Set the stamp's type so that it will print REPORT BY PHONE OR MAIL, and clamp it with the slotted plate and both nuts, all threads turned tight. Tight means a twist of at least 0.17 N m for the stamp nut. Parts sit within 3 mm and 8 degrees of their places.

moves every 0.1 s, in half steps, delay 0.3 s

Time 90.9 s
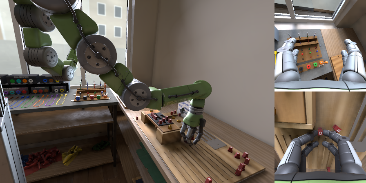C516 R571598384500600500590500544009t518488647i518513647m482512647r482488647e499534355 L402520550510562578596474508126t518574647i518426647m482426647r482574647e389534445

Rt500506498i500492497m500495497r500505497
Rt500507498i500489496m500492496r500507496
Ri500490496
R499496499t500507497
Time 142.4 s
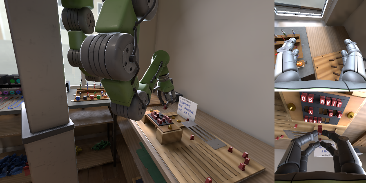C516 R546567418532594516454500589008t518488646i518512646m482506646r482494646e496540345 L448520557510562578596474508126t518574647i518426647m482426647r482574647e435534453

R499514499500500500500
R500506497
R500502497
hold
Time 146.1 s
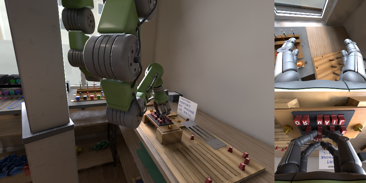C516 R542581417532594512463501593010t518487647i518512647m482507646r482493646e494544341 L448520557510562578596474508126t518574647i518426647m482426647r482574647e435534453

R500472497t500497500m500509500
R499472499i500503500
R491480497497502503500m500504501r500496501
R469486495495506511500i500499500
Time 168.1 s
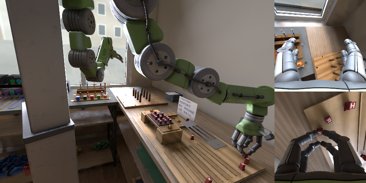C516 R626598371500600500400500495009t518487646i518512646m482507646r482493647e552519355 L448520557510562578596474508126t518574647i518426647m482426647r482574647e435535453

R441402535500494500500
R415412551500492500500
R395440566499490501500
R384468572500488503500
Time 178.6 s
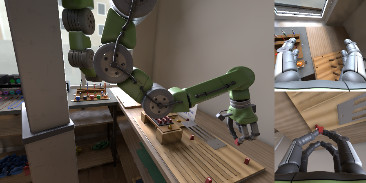C516 R611574365534594500499500600007t518490647i518514647m482506646r482494646e517535348 L448520557510562578596474508126t518574647i518426647m482426647r482574647e435535453

R415500607501550501500
R402498597501550501500e490486543
R389500585501550501500e480482536 Le500498497
R380498571501548501500
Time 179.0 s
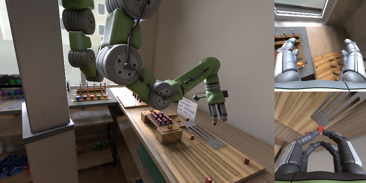C516 R600570391533594487536500593007t518490647i518514647m482506646r482494646e518533358 L448520557510562578596474508126t518574647i518426647m482426647r482574647e435535453

R370500553501548501500
R365500540503550503500
R365502523502548504500
R373502509500546503500
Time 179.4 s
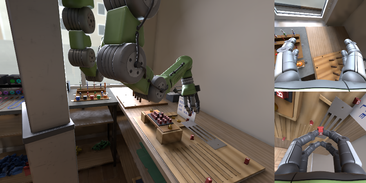C516 R577570410526594477567500574007t518490647i518514647m482506646r482494646e513530366 L448520557510562578596474508126t518574647i518426647m482426647r482574647e435534453

R400504498500536503500
R429506493500524503500
R464516494500514503500e491492492
R487524496e497506497
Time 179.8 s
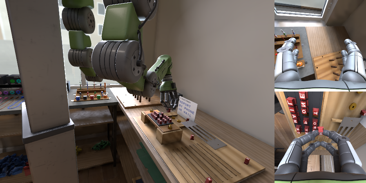C516 R548570416517594470588499547007t518490647i518514647m482506646r482494646e505525366 L448520557510562578596474508126t518574647i518426647m482426647r482574647e435534453

R499522499
R500514497
R500506497
hold
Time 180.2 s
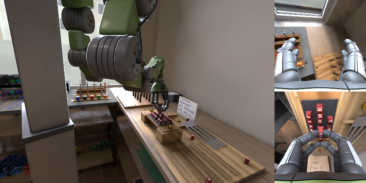C516 R538572415513594468593499536007t518490647i518514647m482506646r482494646e503523364 L448520557510562578596474508126t518574647i518426647m482426647r482574647e435535453

hold
R501500496
hold
R500500497
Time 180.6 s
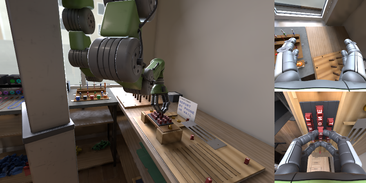C516 R538575415512594468593500536007t518490647i518514647m482506646r482494646e503524364 L448520557510562578596474508126t518574647i518426647m482426647r482574647e435535453

hold
hold
hold
hold
hold
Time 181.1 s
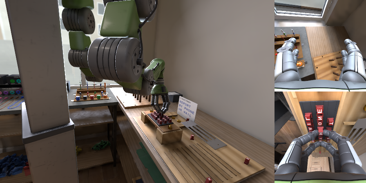C516 R538575415512594468593500536007t518490647i518514647m482506646r482494646e503524363 L448520557510562578596474508126t518574647i518426647m482426647r482574647e435535453

hold
R503500497
hold
R500500497
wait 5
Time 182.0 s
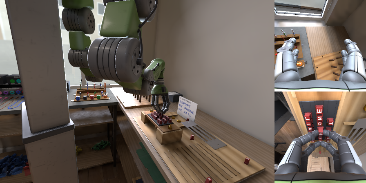C516 R538576415512594468593500536007t518490647i518514647m482506646r482494646e503525363 L448520557510562578596474508126t518574647i518426647m482426647r482574647e435535453

hold
R497506497
R496512499
R496512499
R499508499
R500510497
R500510497
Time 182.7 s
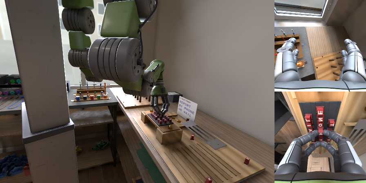C516 R538577415512594468593500536007t518490647i518514647m482506646r482494646e503526363 L448520557510562578596474508126t518574647i518426647m482426647r482574647e435535453

R500508497
R500506497
hold
hold
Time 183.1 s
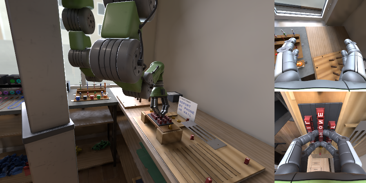C516 R538580415512594468593500536007t518490647i518514647m482506646r482494646e503527363 L448520557510562578596474508126t518574647i518426647m482426647r482574647e435535453

hold
Rt500503499i500494498m500497499r500503499
R500500497500498500500t499500500i500499500m500499500r500501500
Rt500499500i500501500m500501500r500499500
Rt500499500i500502500m500502500r500498500
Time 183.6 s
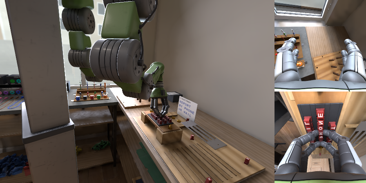C516 R538580415512594468593500536007t518490647i518514647m482506646r482494646e503528363 L448520557510562578596474508126t518574647i518426647m482426647r482574647e435535453

R499498499t500498500i500502500m500502500r500498500
R500494497t500497500i500503500m500503500r500497500
R500482497501502499500t500493499i500506499m500509500r500490500
R501468496i500504499m500509500
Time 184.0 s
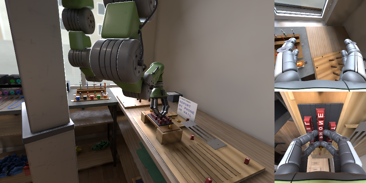C516 R538580415513594468593500537011t518488647i518515648m482508647r482493647e503528363 L448520557510562578596474508126t518574647i518426647m482426647r482574647e435535453

R512460487501500501500i500501499
R529460475501498501500t500499500
R560474455503496503500
R586490436504494501500i500499500m500501500r500499500
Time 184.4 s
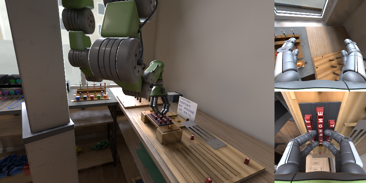C516 R538577415513594468593499536022t518482647i518520647m482515646r482485646e503526363 L448520557510562578596474508126t518574647i518426647m482426647r482574647e435535453

R604500423504492501500e512510473
R615500417506490503500e518506478
R618500414506490503500
R620500412506490500500
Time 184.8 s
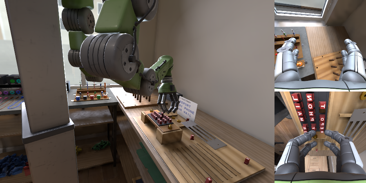C516 R550571407512595471592500538022t518481647i518519647m482518647r482482647e504524359 L448520557510562578596474508126t518574647i518426647m482426647r482574647e435535453

R618500414506490500500
R620502412506492500500
R620506412506492503500e566494497
R620516415506490503500e575490494
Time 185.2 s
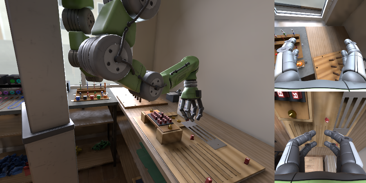C516 R575571389511597476589501545022t518481647i518519647m482518647r482482647e510526355 L448520557510562578596474508126t518574647i518426647m482426647r482574647e435535454

R620544415506490500500e579500490 Le500494494
R614570418506490500500
R596574431506492500500
R572566447504494498500
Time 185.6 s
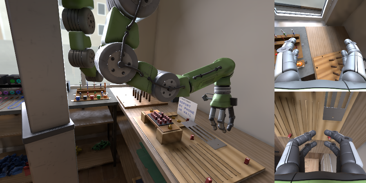C516 R600573371510598481586501550022t518481647i518519647m482518647r482482647e524525355 L448520557510562578596474508126t518574647i518426647m482426647r482574647e435535454

R543548469
R518534487
R503522497
R497512500
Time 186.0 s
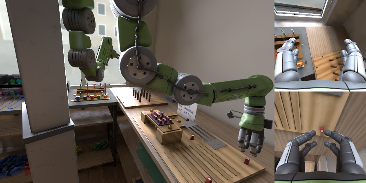C516 R621588357508599485583501555022t518481647i518519647m482518647r482482647e540525352 L449520557510562578596474508126t518574647i518426647m482426647r482574647e435534453

R499504501
R499504501
hold
R499500499
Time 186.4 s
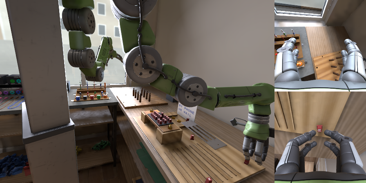C516 R624594355509599486583500555022t518481647i518519647m482518647r482482647e542526351 L448520557510562578596474508126t518574647i518426647m482426647r482574647e435534453

hold
hold
R499498499
hold
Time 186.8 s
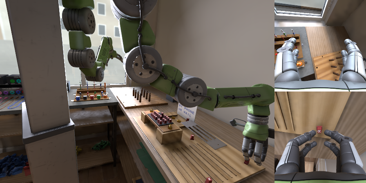C516 R624595355510598486583500556022t518481647i518519647m482518647r482482647e541527351 L448520557510562578596474508126t518574647i518426647m482426647r482574647e435534453

R497498500
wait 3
R497512497500502500500t500505500i500495500m500495500r500505500
R496522496500504500500
R497516497500504500500t500505500i500495500m500495500r500505500
Rt500505500i500495500m500495500r500505500
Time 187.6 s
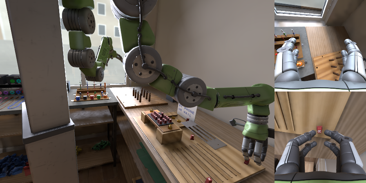C516 R623594355510598486583500556022t518481647i518519647m482518647r482482647e541527351 L448520557510562578596474508126t518574647i518426647m482426647r482574647e435534453

Rt500505500i500495500m500495500r500505500
Rt500501500i500499500m500495500r500505500
Rm500495500r500505500
Ri500500499m500495500r500505500
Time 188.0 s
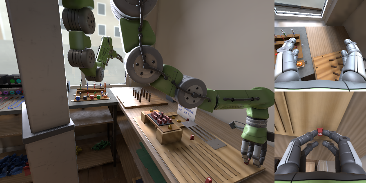C516 R623598355509598485585500553010t518487647i518514647m482513647r482487647e541527351 L448520557510562578596474508126t518574647i518426647m482426647r482574647e435534453

R499498499t500503499i500496499m500498499r500502499
R499494499t500507498i500491497m500494497r500506497
R499482499t500508497i500489496m500493496r500507496
R499464499
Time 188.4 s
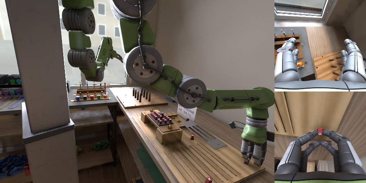C516 R623598355509598485584500554010t518487647i518514647m482507647r482493647e541527351 L448520557510562578596474508126t518574647i518426647m482426647r482574647e435534453

R499434501500498500500i500489496
R495410509501492501500
R484408537501468501500
R472424567499442501500
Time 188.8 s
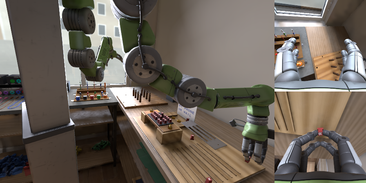C516 R623594355510598485584500554008t518489647i518513647m482506646r482494646e541527351 L448520557510562578596474508126t518574647i518426647m482426647r482574647e435534453

R456452596499418501500e458486524 Le501502501
R439478616500400500500e448494522 Le501504501
R426492623500390500500
R418498618500390500500
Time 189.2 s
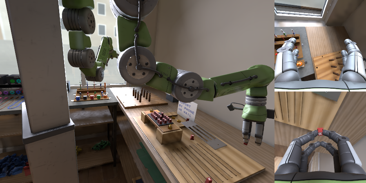C516 R620576363513598488570500571008t518489647i518512647m482506646r482494646e537523353 L448520557510562578596474508126t518574647i518426647m482426647r482574647e435534453

R409500612501390501500
R401500607501388501500
R392500599501388501500
R383500590501388501500
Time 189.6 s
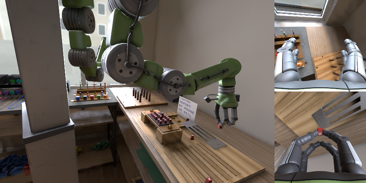C516 R606573388518598499500500600008t518489647i518512647m482506646r482494646e525523357 L448520557510562578596474508126t518574647i518426647m482426647r482574647e435534453

R375500579501388501500
R369500568501390501500
R363500557501390501500
R365498546501394501500
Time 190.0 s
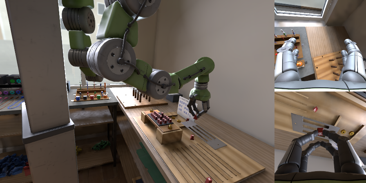C516 R586573408514598511434501575008t518489647i518512647m482506646r482494646e514524357 L448520557510562578596474508126t518574647i518426647m482426647r482574647e435534453

R386500529500412503500
R415502516500436503500
R453506505500464503500
R483510500501486501500
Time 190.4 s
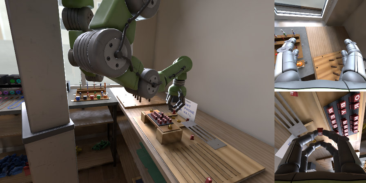C516 R554573423500599517400501494008t518489647i518512647m482506646r482494646e505523354 L448520557510562578596474508126t518574647i518426647m482426647r482574647e435534453

R497514497
R500512497
R500506497
R500502497
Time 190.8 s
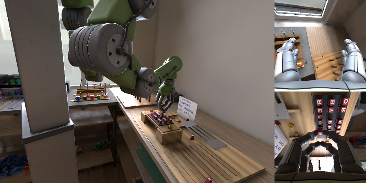C516 R542574426494599516407500464008t518489647i518512647m482506646r482494646e502523353 L448520557510562578596474508126t518574647i518426647m482426647r482574647e435534453

hold
R500500497
hold
hold
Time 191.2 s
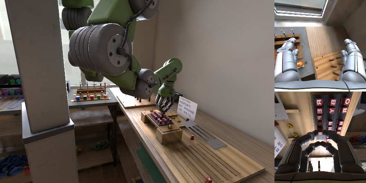C516 R542576426494598516407500464008t518489647i518512647m482506646r482494646e502523353 L448520557510562578596474508126t518574647i518426647m482426647r482574647e435534453

hold
hold
hold
R500500497
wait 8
R501510496
R503520494500500503500
R501520496
R500512497500500500500
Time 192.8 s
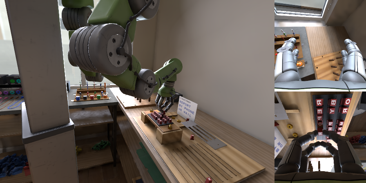C516 R543576425494598516407500464008t518489647i518512647m482506646r482494646e502523353 L448520557510562578596474508126t518574647i518426647m482426647r482574647e435534453

R500508497
R500506497
hold
hold
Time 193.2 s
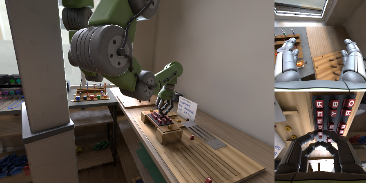C516 R543580425493598516407499464008t518489647i518512647m482506646r482494646e502525353 L448520557510562578596474508126t518574647i518426647m482426647r482574647e435534453

R499500499
hold
Rt500505498i500492497m500495498r500505498
R500498497500498500500t500502499i500497499m500498499r500502499
Rt500499500i500501500m500501500r500499500
Rt500499500i500501500m500501500r500499500
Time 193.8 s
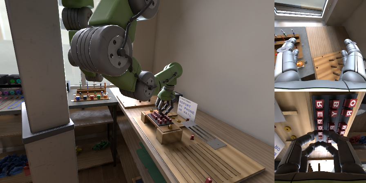C516 R543581425493598516407499464008t518489647i518512647m482506646r482494646e502525353 L448520557510562578596474508126t518574647i518426647m482426647r482574647e435534453

Rt500498500i500502500m500502500r500498500
Rt500498500i500503500m500503500r500497500
R500496497500502500500t500495500i500506500m500508500r500492500
R500492497i500508500m500509501r500491501
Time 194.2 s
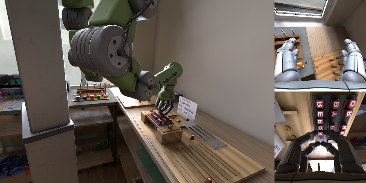C516 R543581425493598516407499463011t518487647i518514647m482508646r482492646e502525353 L448520557510562578596474508126t518574647i518426647m482426647r482574647e435534453

R500486497
R499482499i500501499m500504500r500496500
R499484499i500498500m500502500r500498500
R500490497
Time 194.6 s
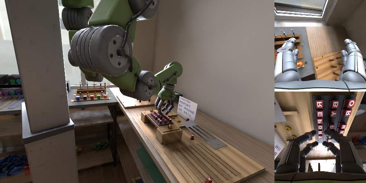C516 R543580425493598516407499464022t518482647i518520647m482515646r482485646e502525353 L448520557510562578596474508126t518574647i518426647m482426647r482574647e435534453

R500496497m500501500r500499500
hold
hold
Rt500499500r500499500
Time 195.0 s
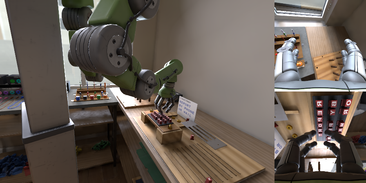C516 R543577425493598516407499464021t518482647i518519647m482518646r482482646e502524353 L448520557510562578596474508126t518574647i518426647m482426647r482574647e435534453

Rt500492502i500508502m500508502r500492502
Rt500474505i500525505m500526505r500474505
Rt500458503i500543503m500544503r500457503
Rt500459498i500545498m500546498r500454498
Rt500470495i500532495m500532495r500468495
Rt500485495i500516495
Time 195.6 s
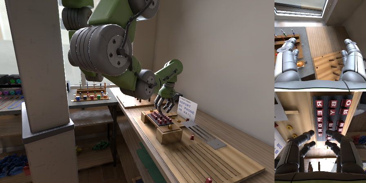C516 R543577425493599516407499464040t518472650i518528650m482527649r482473649e502524353 L448520557510562578596474508126t518574647i518426647m482426647r482574647e435534453

hold
hold
hold
R500494497t500505501i500497500m500497500r500502500
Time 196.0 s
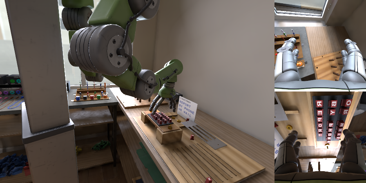C516 R543577425493598516407499464125t518430648i518571648m482571648r482429648e502524353 L448520557510562578596474508126t518574647i518426647m482426647r482574647e435534453

R501492496t500513501i500492500m500492500r500508500
R512494490t500513500i500488500m500489500r500511500
R531496479497498500500t500509499i500489499m500490499r500511499
R560498466494498497500t500505499i500489499m500490499r500510499
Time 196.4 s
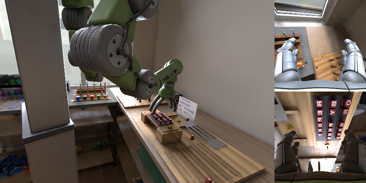C516 R543577425493598516407499464126t518427646i518573647m482573647r482427647e502524353 L448520557510562578596474508126t518574647i518426647m482426647r482574647e435534453

R588498451491498497500t500504500i500488500m500489500r500511500
R608498440489498497500t500505500i500487500m500488500r500512500
R620498432487496496500t500505500i500487498m500488500r500512500
R623504429487496493500t500507500i500488493m500488496r500512496
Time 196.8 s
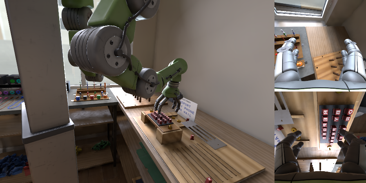C516 R548576422493599514407499463103t518441647i518560646m482561647r482439647e504523354 L448520557510562578596474508126t518574647i518426647m482426647r482574647e435534453

R623514429487498493500t500508500i500487487m500488490r500512490
R621542431487498493500t500509499i500489487m500487485r500513485
R616566434487498493500t500509495i500496493m500491488r500509488
R596572445490498493500t500509491i500497496m500497493r500503493
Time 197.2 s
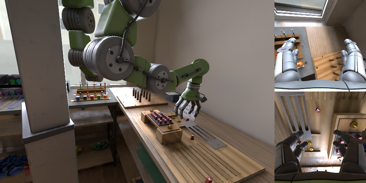C516 R575577408495600505408497461078t518448647i518542644m482545646r482456646e516519358 L448520557510562578596474508126t518574647i518426647m482426647r482574647e435534453

R573564459491498495500t500509488m500499498r500501498
R542550474t500510492m500499499r500501499
R518534487t500505501i500495498m500494498r500506498
R503522497t500499500i500499500m500499500r500501500
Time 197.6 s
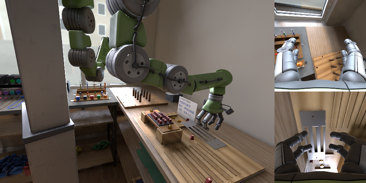C516 R599588394497600497408496460056t518460642i518532632m482531631r482469631e531520361 L448520557510562578596474508126t518574647i518426647m482426647r482574647e435534453

R497512500t500500496i500501501
R497506500t500500497i500500501m500501501r500499501
R500504500t500502499i500496499m500496499r500504499
Rt500500499i500500499m500501500r500499500
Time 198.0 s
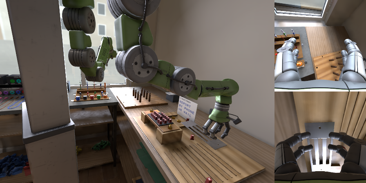C516 R605597391498600495409496460045t518468637i518528630m482528630r482472630e536521362 L448520557510562578596474508126t518574647i518426647m482426647r482574647e435534453

Rt500501497i500502500
Rt500501498
hold
hold
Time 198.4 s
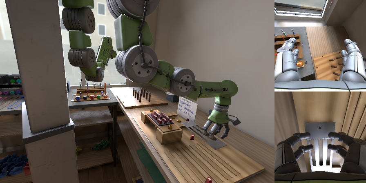C516 R605598391499600495409497459043t518469633i518527630m482528630r482473630e536522362 L448520557510562578596474508126t518574647i518426647m482426647r482574647e435534453

R499500499
hold
R499500499
hold
R499500499
hold
